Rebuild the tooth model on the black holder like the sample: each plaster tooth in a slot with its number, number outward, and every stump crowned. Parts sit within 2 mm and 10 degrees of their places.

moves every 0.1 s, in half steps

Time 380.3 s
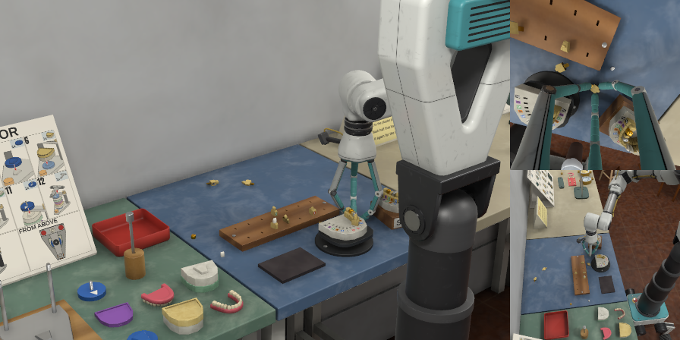C524 R553708654500600500589500546018t500485700i513508700m486508700e640608645

R512498481
R508498486m501499499
Rt500497500i502501500m498501500
Rt500494500i504502500m496503500
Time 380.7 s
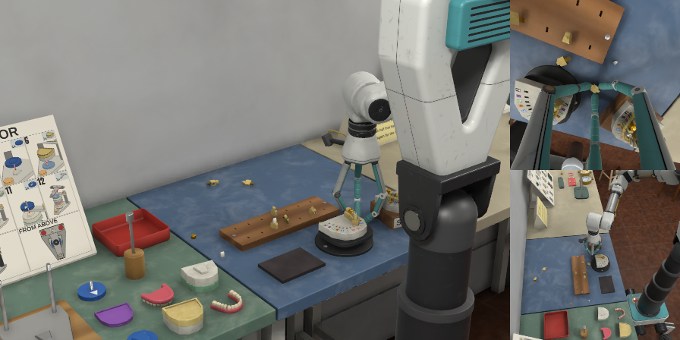C524 R555708652500600500589500546018t500484700i513508700m486508699e642608645

Rt500494500i504502500
Rt500497500m498501500
Rt500501500
hold
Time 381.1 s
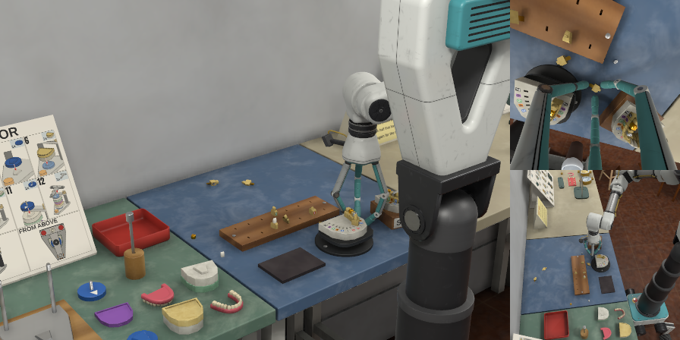C524 R555708652500600500589500546027t500479700i517510700m483510699e642608644

Rt500501500
R498492499
R500486497
R500480497
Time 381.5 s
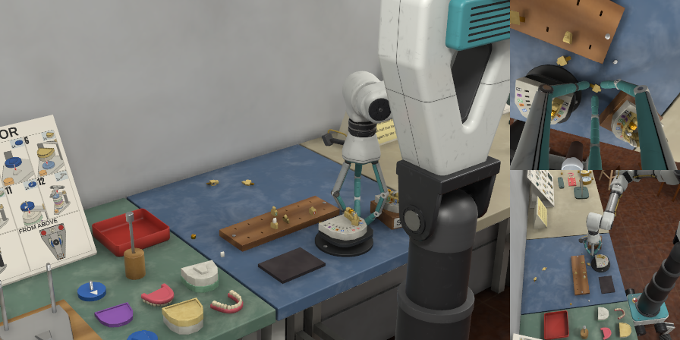C524 R555708652500600500589500546027t500480700i517510700m483510699e642608645

R500476497
R500476497
R500478497
hold
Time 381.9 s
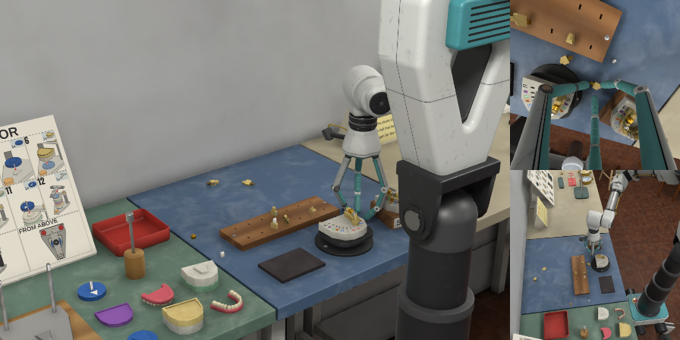C524 R555704652500600500589500546027t500480700i517510700m483510699e643606645

hold
hold
R498496499
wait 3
R500496500t500502500i498499500m502499500
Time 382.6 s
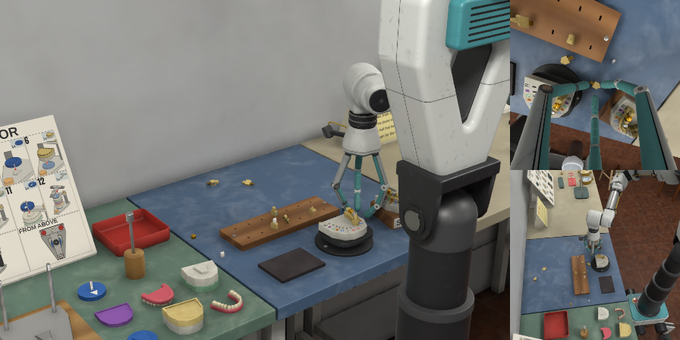C524 R555703652500600500589500546027t500480700i517510700m483510699e643606645

R500494503500502500500t500504499i495497499m504498499
Rt500502500i498499500m501499500
hold
hold
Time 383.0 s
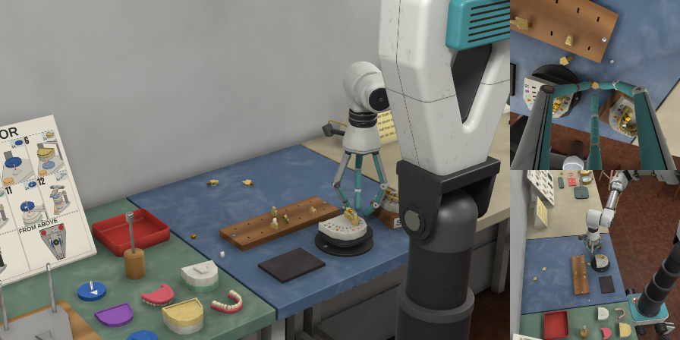C524 R555703653500600500589500545022t500483700i515508700m485508699e643606645

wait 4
R500500497t500501500i499499500m501500500
R500504497t500505498i494496498m506497498
R500510497t500502500i498499500m501500500
R500514497t500502500i498499500m501499500e499498502
R500516497t500505499i494497498m505497499
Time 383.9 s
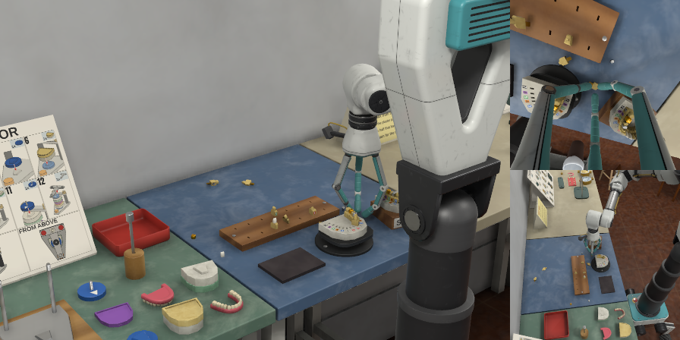C524 R555705653500600500589500545015t500486699i512506699m487507699e642606645

R500516497t500501500i499500500m501500500
R499516494t500498501i503502501m499501501
R501514496
R500508497
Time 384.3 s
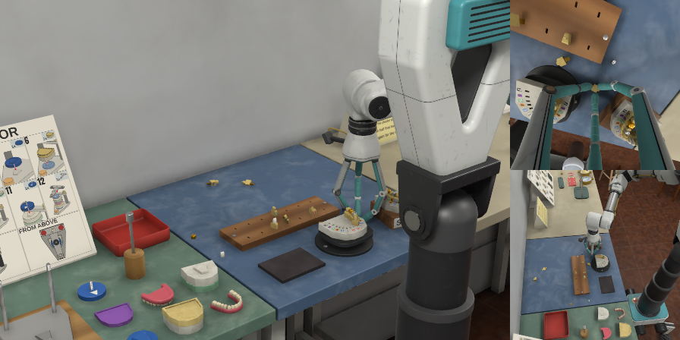C524 R555708652500600500589500545014t500486699i512507699m488507699e642607645

R498504499
R496500502
R492498507
R489498512
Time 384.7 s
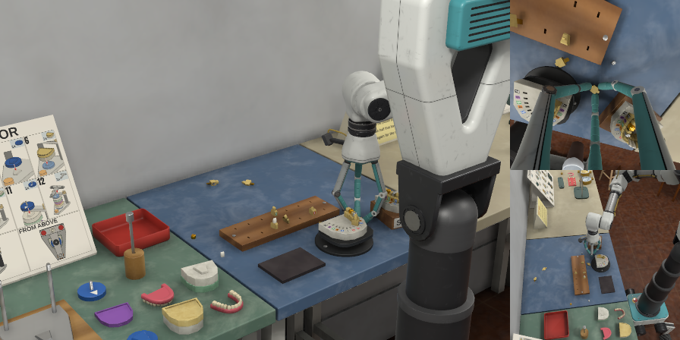C524 R554708653500600500589500545016t500486700i512507699m488508699e641607645

R486498515
R486498515
R488498513
hold
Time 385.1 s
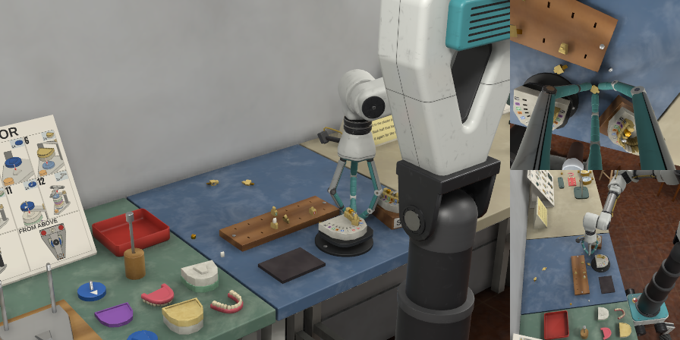C524 R552708656500600500589500545016t500486700i512507699m488508699e639608646

R496498502t500497500i503501500m497501500
Rt500493500i505503500m494502500
Rt500492500m496502500
Rt500497500
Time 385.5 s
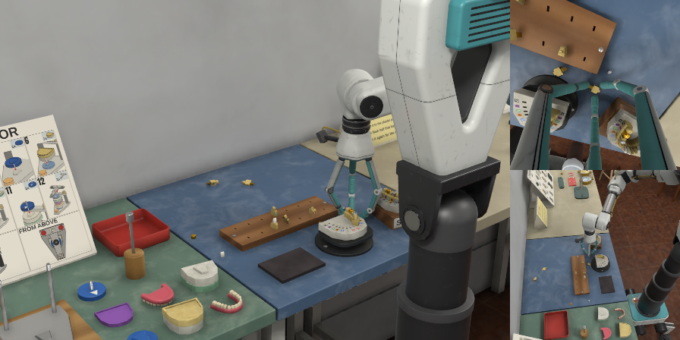C524 R552708656500600500589500545027t500479700i517510699m483509699e639608646

Rt500501500
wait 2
R500492497
R500486497
R500480497
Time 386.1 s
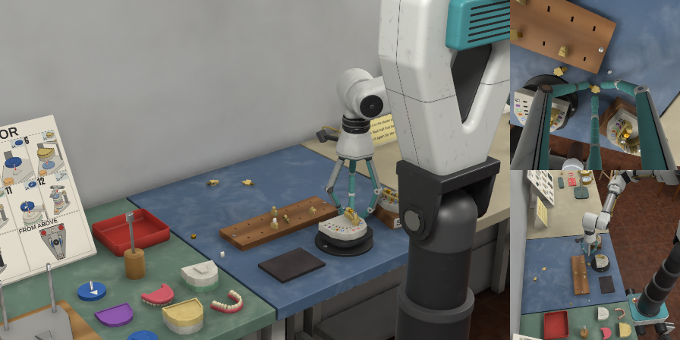C524 R552708656500600500589500545027t500480700i517510699m483510699e639607646

R500476497
R500476497
R498478499
R500484500
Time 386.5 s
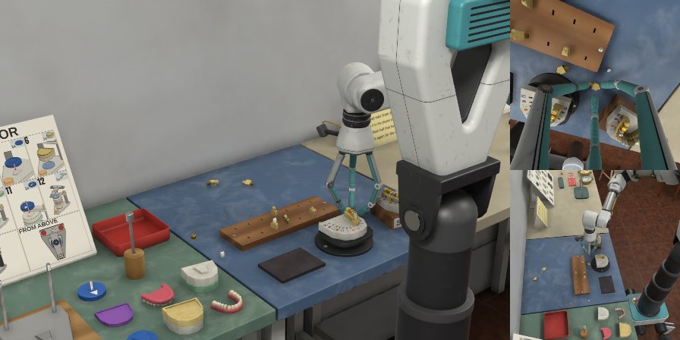C524 R552704656500600500589500545027t500480700i517510699m483510699e639606646

hold
R500494497
hold
hold
hold
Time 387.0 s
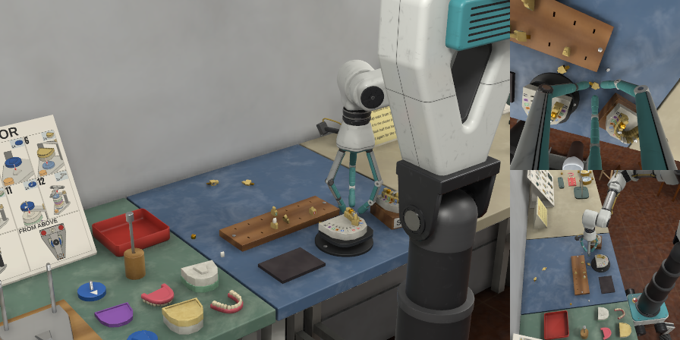C524 R552703656500600500589500545027t500480700i517510699m483510699e640606646

R500494497500482500500t500503500i498499500m502499500
R500488497500462500500t500504499i496497499m505497499
R500488497500438500500t500502500i499499500m502499500
R500490497500422500500e500478510
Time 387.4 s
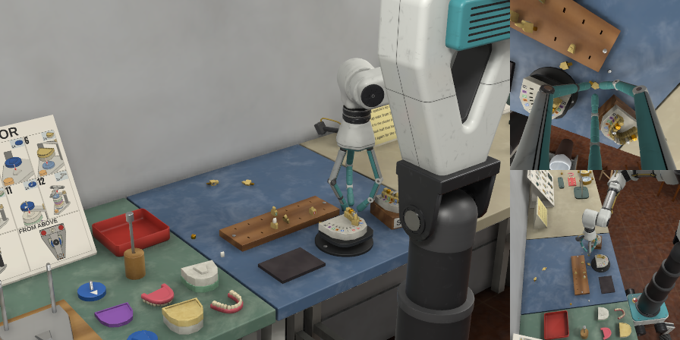C524 R552702657500600500580500560020t500483699i515508699m486508699e640605647

R501494496500410500500i501501501e499476512
R500494497500406500500
R501496496500404500500
R500496497500404500500i499500500
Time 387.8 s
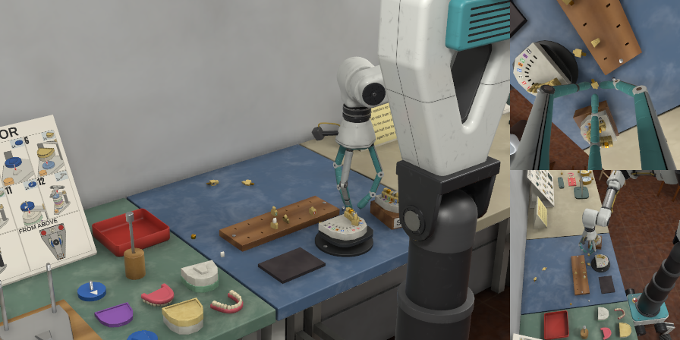C524 R552702656500600500540500592022t500483700i516509700m486508699e639601649

R500498497500404500500
R500500497500406500500e497482508
R501504496500418500500
R500506497500432500500
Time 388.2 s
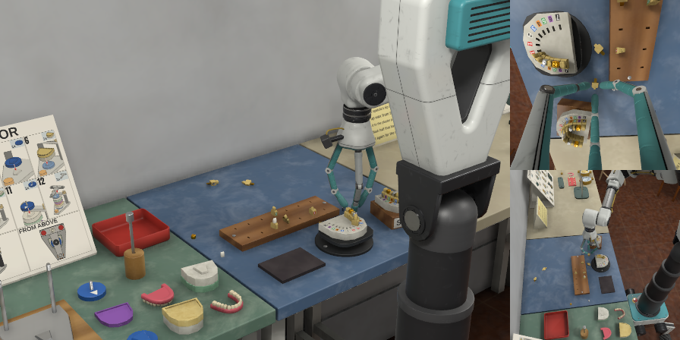C524 R552702656500600500488500599021t500483700i515509700m486508699e638599650

R501506496500456500500
hold
R500498497
hold
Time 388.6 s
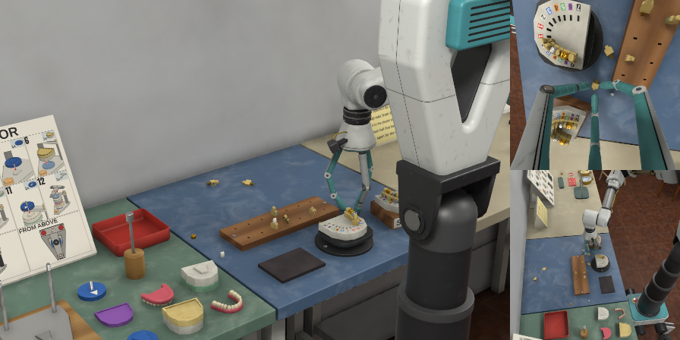C524 R552703656500600500469500595021t500483700i515509700m486508699e638599650

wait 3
R500500497t500502499i498498499m502499499
R500504497t500506498i492495497m507496498
R498510499t500501500i499499500m501500500
R500514500t500503500i496498499m504498499
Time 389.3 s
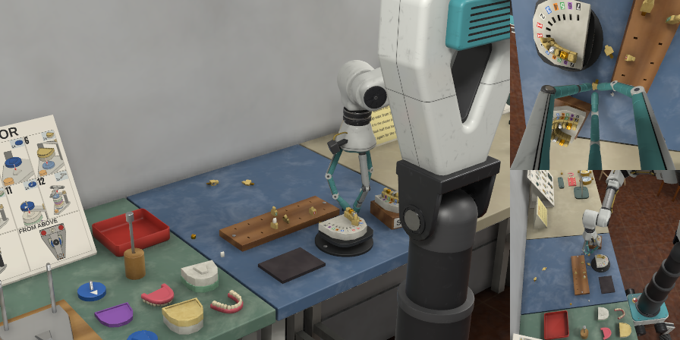C524 R552704656500600500469500595012t500487698i510506698m490506698e638599650

R500518500t500499501i502501501m498501501
R501520498t500502500i497498500m503498500
R501518498t500499500i502501501m497501501
R500514497t500499501m498501501
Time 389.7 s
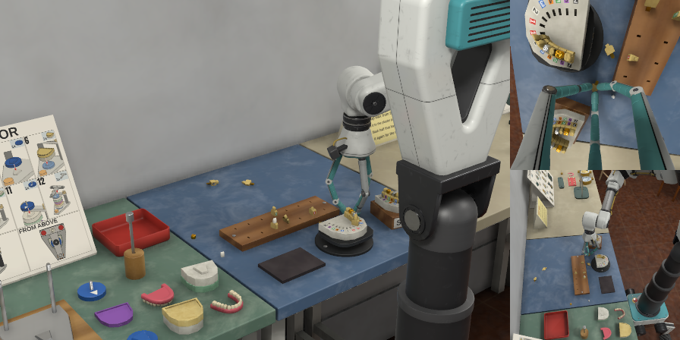C524 R552707657500600500469500595011t500487699i510505699m490506699e637601650

Ri503502501
R498502499t500499500
R504500505
R506500512
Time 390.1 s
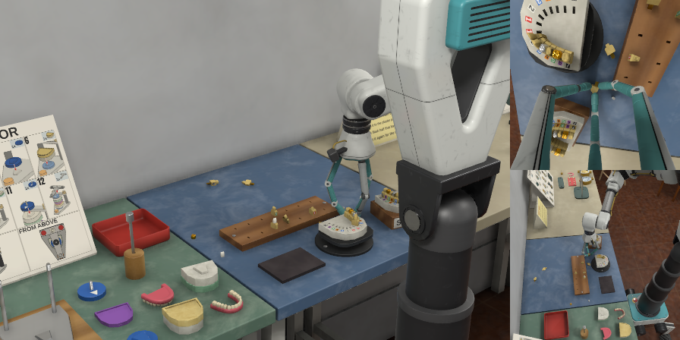C524 R552708657500600500469500595016t500485699i513507700m488507700e637601649

R510498520
R510498527
R512496534
R513496537
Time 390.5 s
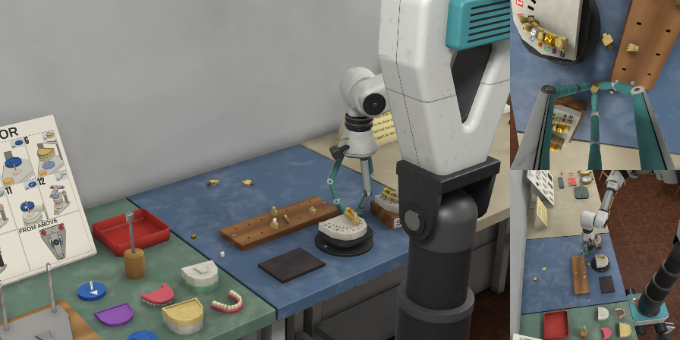C524 R554708661500600500469500595016t500485699i513507700m488507700e638600649

R513498540
R513498540
R512498541e502488504
R510496540e499488504
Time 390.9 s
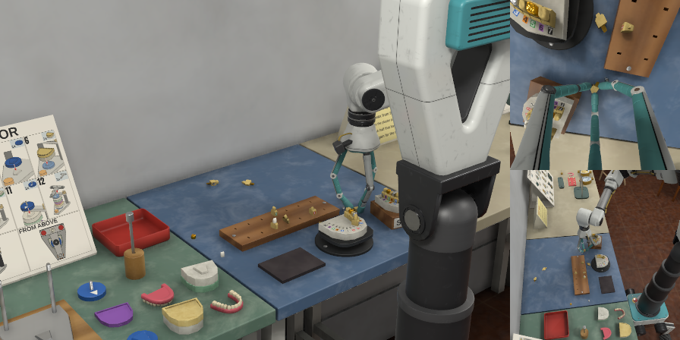C524 R556708668500600500469500595016t500485699i513507700m488507700e639599650

R510496537e499488504
R509496534
R508498529
R508498523
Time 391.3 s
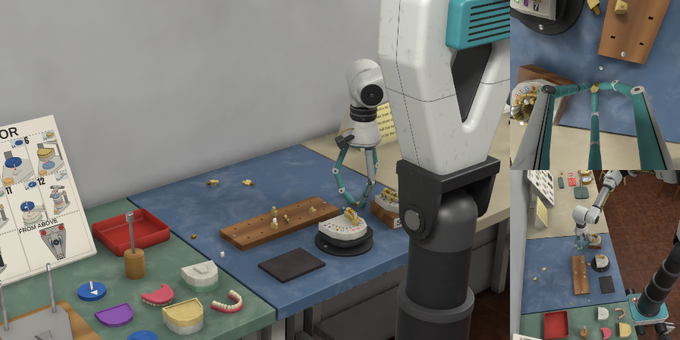C524 R558708674500600500469500595016t500485699i513507700m488507700e638597650

R505498514
Rt500497500i503501500m497502500
Rt500495500i505503500m495503500
hold
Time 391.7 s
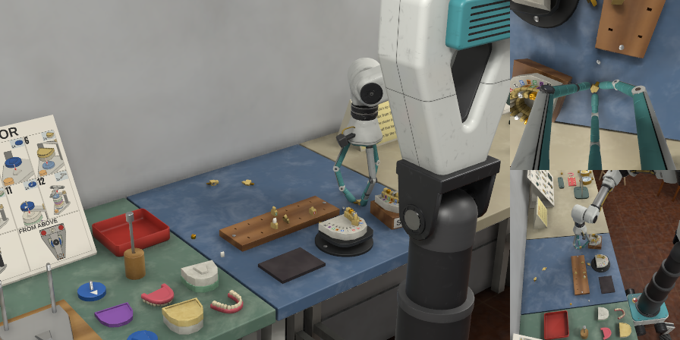C524 R559708676500600500469500595022t500482699i515509700m485509700e638597650

hold
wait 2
R500496497
R500492497
R500486497
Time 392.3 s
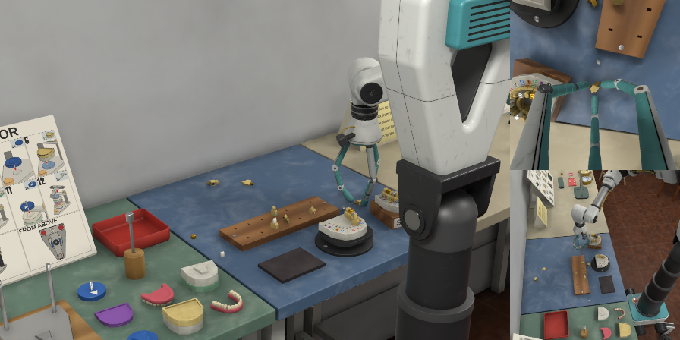C524 R559708676500600500469500595027t500480699i518510700m483510700e638597650

R500480497
R500476497
R500476497
R498476499
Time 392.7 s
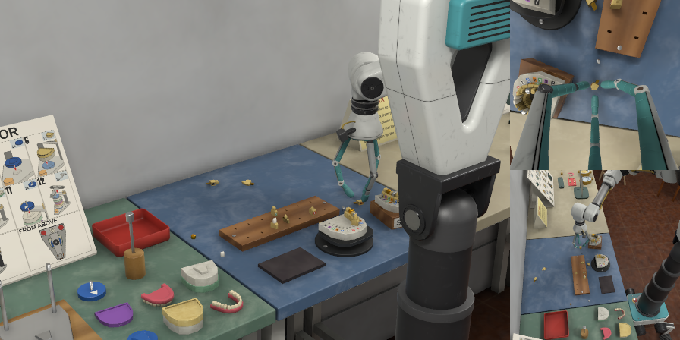C524 R559705676500600500469500595027t500480699i518510700m483510700e639596651

hold
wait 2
R500496497
hold
hold
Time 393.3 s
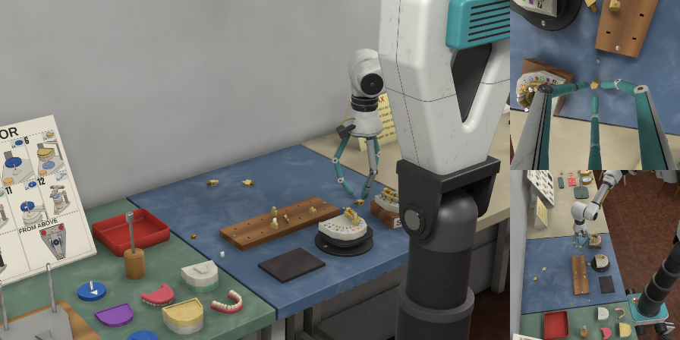C524 R558703676500600500469500595027t500480699i518510700m483510700e640595651

R498490496501484498500
R496486495501466498500
R493484492500442500500
R493488492500428500500
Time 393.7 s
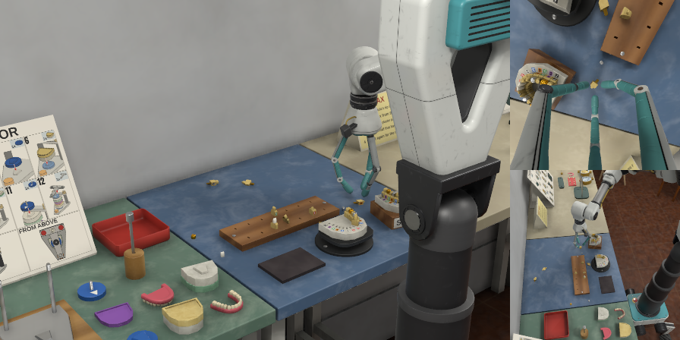C524 R558702676500600500450500587027t500480699i518510700m483510700e639594651

R493496492500428500500e495488506
R493502492500438500500
R495504494500458500500
hold
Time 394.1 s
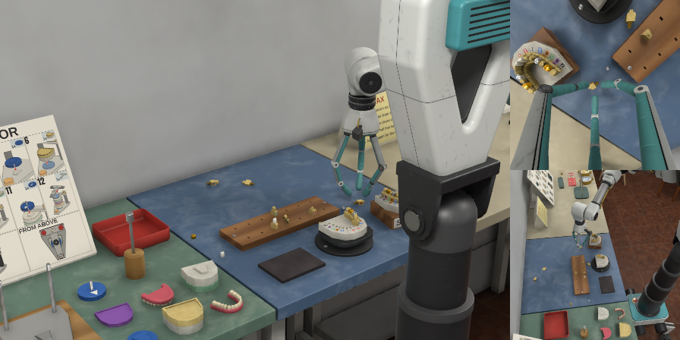C524 R557702675500600500425500566027t500480699i518510700m483510700e638593652

hold
hold
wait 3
R500510497
R500520497500502500500
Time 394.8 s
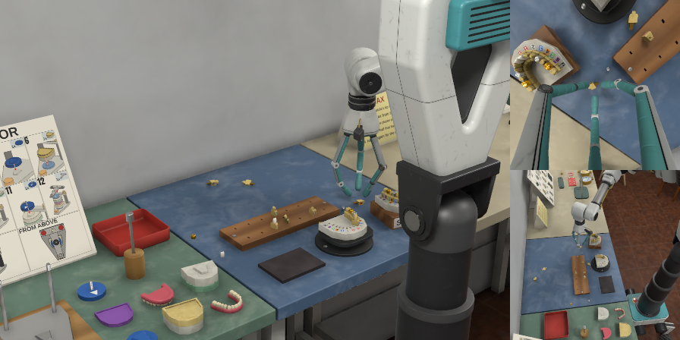C524 R557703675500600500424500564027t500480699i518510700m483510700e638593652

R500528497
R500526497
R500520497
R500514497
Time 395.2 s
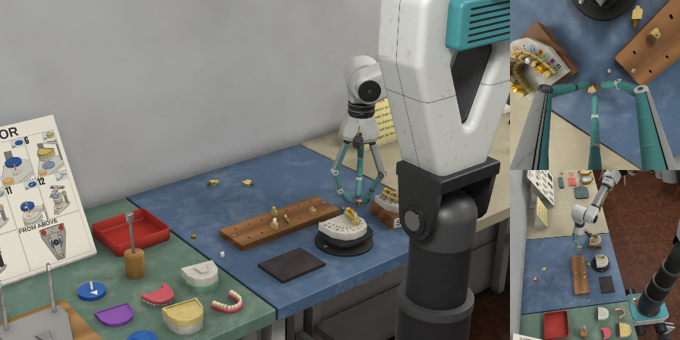C524 R557707675500600500424500565027t500480699i518510700m483510700e637595652

hold
R500502497
hold
R500498497t500502500i497498500m503498500
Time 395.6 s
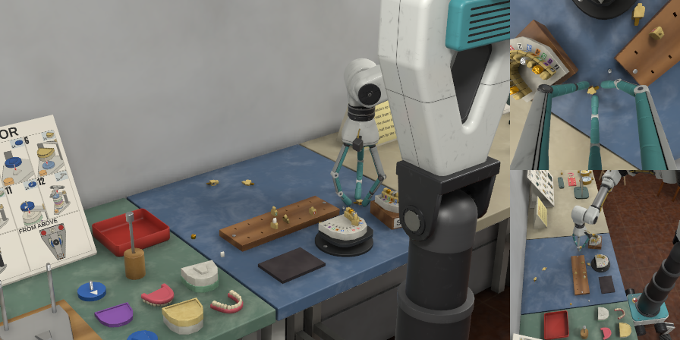C524 R557708675500600500424500565027t500480699i518510700m483510700e636596652

Rt500504500i495497500m505497500
Rt500504500i495497500
Rt500504500i495497500m505497500
Rt500504500i495497500m505497500
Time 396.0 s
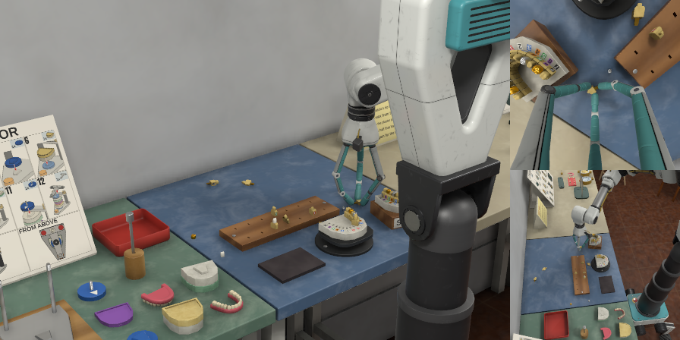C524 R557708676500600500424500565016t500485700i512507700m488507700e636596652

Rt500499500i495497500m501500500
Rt500503499i496498498m504497498
Ri498499498
Ri501500499
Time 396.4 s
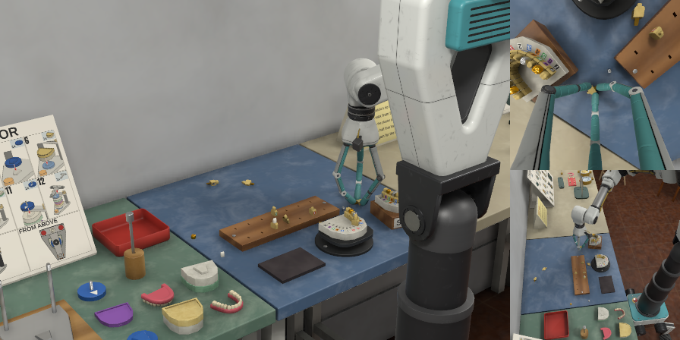C524 R557708675500600500424500565012t500485699i509505699m489507700e636596652

hold
Rm502496498
hold
hold
R499498492500486500500
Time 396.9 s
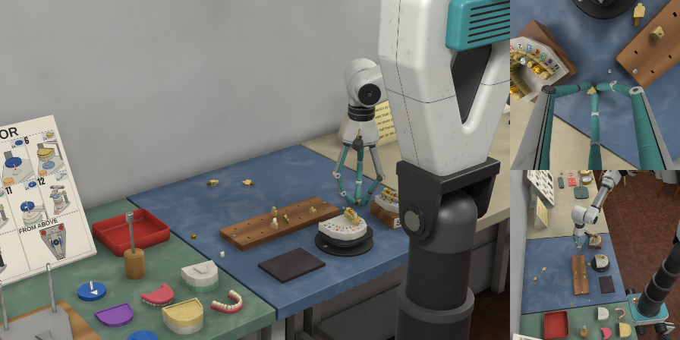C524 R557708675500600500424500565013t500485699i509505699m489507699e636596652

R498498486500470500500
R498498479500450500500
R498498476500438500500i499500500m503496499
R498498473500430500500e500490503
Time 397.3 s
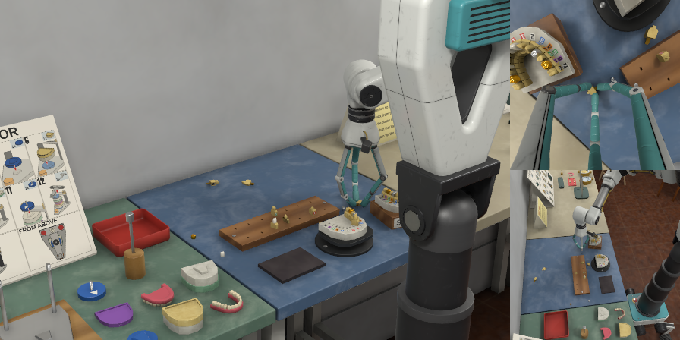C524 R557708673500600500409500542013t500485699i509505699m488507699e637596652

R498498473500428500500e500488503
R499498474500434500500i499499499m503497499e500488503
R498498479500444500500
R499498484500464500500
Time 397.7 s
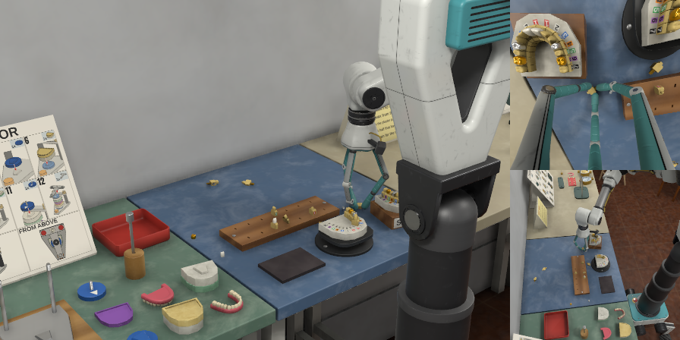C524 R556708669500600500400500506012t500485699i508505698m488507699e636594652

hold
hold
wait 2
Rt500501499m502498499
Rt500499500m500499500
